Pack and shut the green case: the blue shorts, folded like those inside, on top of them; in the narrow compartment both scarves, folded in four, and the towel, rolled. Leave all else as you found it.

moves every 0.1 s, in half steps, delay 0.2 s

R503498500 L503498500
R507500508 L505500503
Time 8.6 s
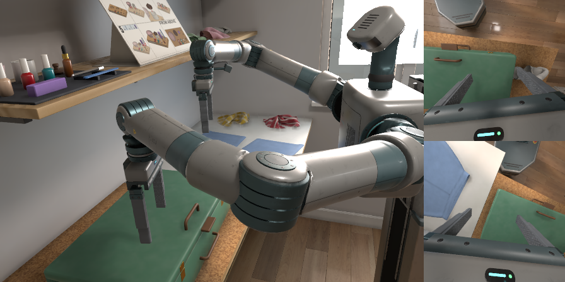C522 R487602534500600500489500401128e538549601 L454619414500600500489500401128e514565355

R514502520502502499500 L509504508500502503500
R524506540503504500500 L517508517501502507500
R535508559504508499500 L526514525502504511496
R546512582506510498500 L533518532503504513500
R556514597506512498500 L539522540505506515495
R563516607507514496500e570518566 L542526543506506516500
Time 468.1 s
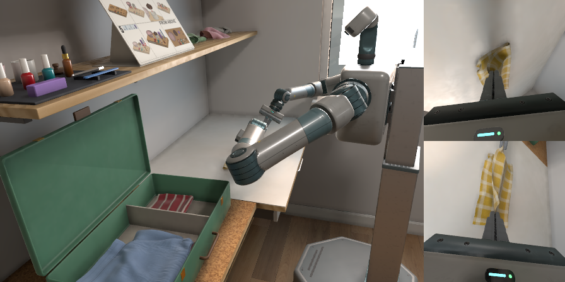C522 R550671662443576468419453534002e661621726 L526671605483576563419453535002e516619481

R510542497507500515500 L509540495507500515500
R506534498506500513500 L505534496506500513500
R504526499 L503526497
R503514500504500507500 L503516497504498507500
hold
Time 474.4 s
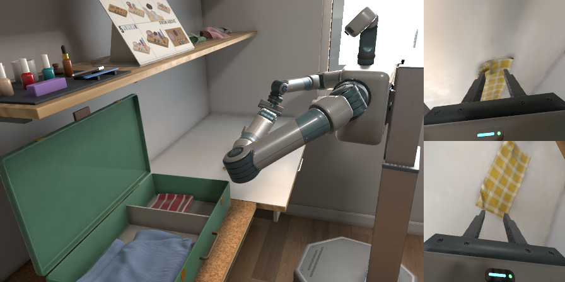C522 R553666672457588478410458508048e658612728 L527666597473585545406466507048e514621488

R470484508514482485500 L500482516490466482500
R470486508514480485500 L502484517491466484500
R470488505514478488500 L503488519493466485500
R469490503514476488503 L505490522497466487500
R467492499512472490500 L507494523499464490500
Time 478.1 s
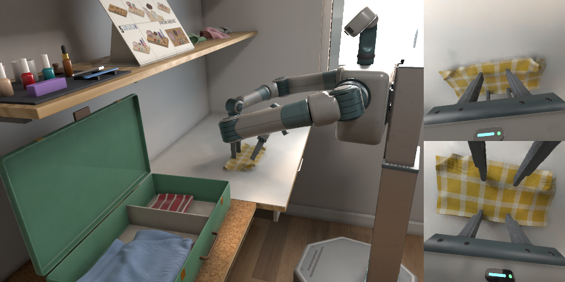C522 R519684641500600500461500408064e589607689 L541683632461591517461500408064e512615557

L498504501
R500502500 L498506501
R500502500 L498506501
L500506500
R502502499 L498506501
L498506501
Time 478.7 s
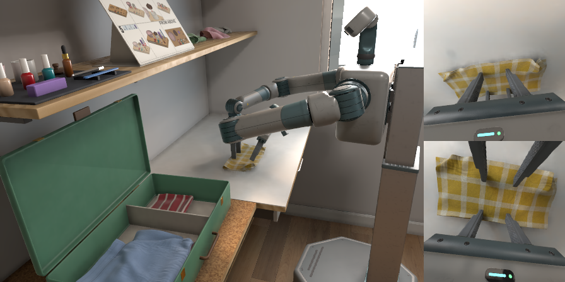C522 R519684642500600500461500408064e589607689 L540684633461591516461500408064e512616557

R502502499 L498506501
R502502499
hold
R502504499
hold
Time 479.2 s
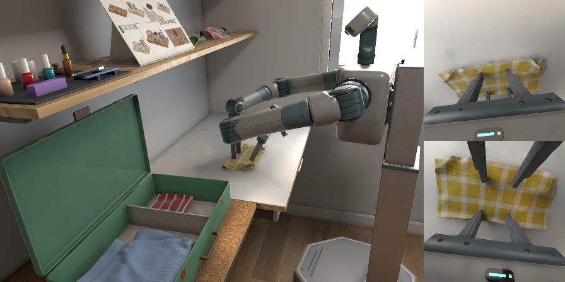C522 R519685642500600500461500408064e589608689 L540684633461591516461500408064e512616557

L500504500
hold
hold
R501502502
hold
R501504502
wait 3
L499506498
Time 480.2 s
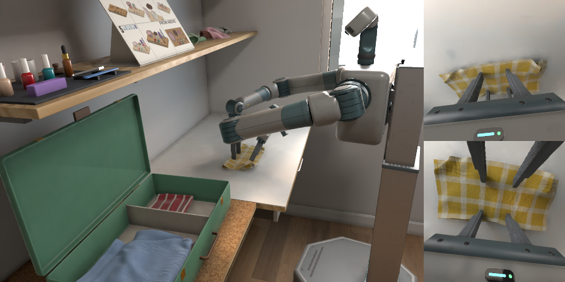C522 R519685642500600500461499408064e589608689 L540684633461591516461500408064e512616557

R502504499
R502504499
hold
hold
R502504499502500499493 L500504500500500500493
hold
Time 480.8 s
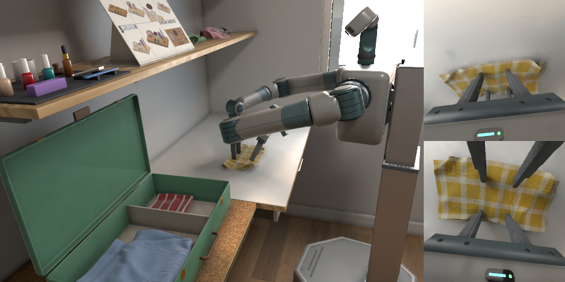C522 R519685642500600500461500408064e589608689 L540684633461591517461500408064e512616557

L500506500500500500497
hold
R503504500500500500493 L502504499500500500495
hold
L502506499
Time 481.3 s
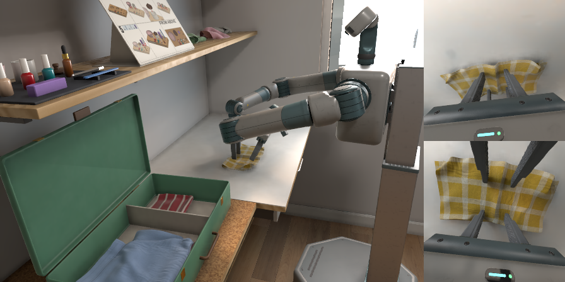C522 R519686641500600500461500408049e589608689 L540684633461591516461500408049e512616557

hold
R503506500500500500493 L502506499500500500493
hold
hold
R503504500
R503504500500500500493 L502506499499500498493
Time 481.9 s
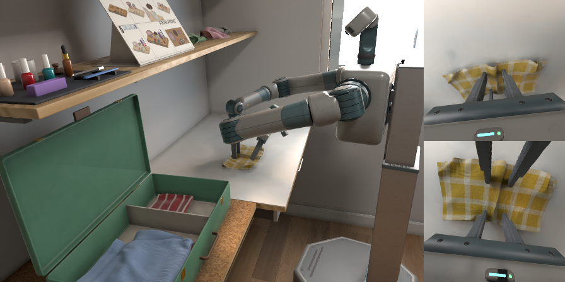C522 R519686641500600500461500408043e589608689 L540684633461590517461500408043e513616557

hold
hold
R503506500
hold
R503504500
hold
hold
hold
R503506500
hold
hold
R503504500
hold
hold
R503506500
hold
hold
R503504500
hold
hold
hold
R503506500
hold
hold
R503504500
hold
hold
R503506500
hold
hold
R503504500
hold
hold
R503506500
hold
hold
R503504500
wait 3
R503506500
hold
hold
R503504500
hold
hold
R503506500
hold
hold
R503504500502500499493 L502506499500500500493
hold
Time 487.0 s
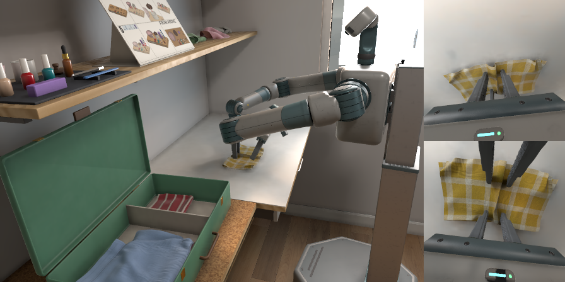C522 R519686641499600500462500408036e589608689 L540684633461591516461500408036e513616557

R503506500500500500497
R503506500500502500490
R501504502500502500495 L502506499500500500493
hold
L502506499499500498497
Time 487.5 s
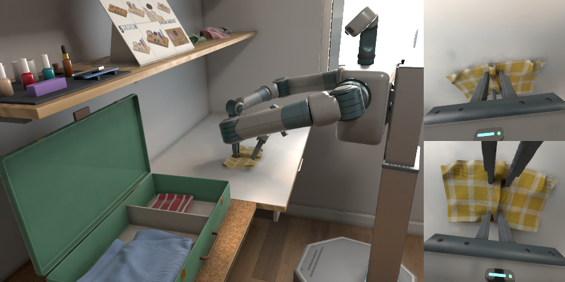C522 R519686641500600500461500408019e589608689 L540684633461590517461500408029e513616557

R503506500
R503506500500500500493 L502506499499500498494
hold
hold
R503504500
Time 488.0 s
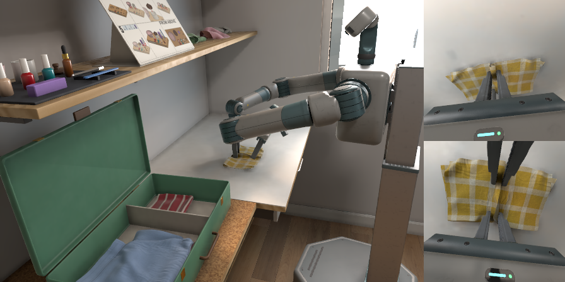C522 R519686641500600500461500408015e589608689 L540684633461591516461500408014e513616557

R503504500500500500494 L500506500500500500494
hold
hold
R501506502 L502506499
R500506500500500500495 L502506499500500500495
hold
